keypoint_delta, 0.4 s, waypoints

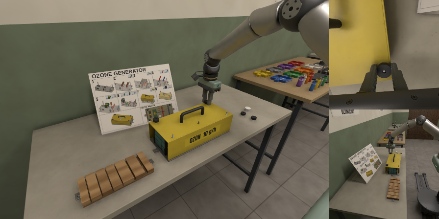R 212 397 756, 0 100 0, -49 0 87, 25. Base. Camera 511, -1 51 86, 100 1 0

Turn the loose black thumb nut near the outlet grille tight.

R500501500505500486494500514 B500500500
